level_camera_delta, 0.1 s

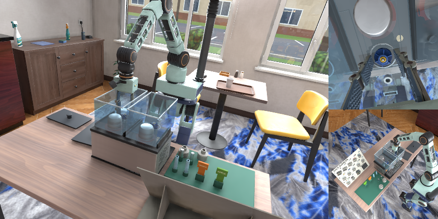R -137 492 926, 0 100 0, -95 0 31, 52. Base. Camera 691, 5 44 90, 99 -11 0

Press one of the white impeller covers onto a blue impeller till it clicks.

R500493500500500500500 B500500500
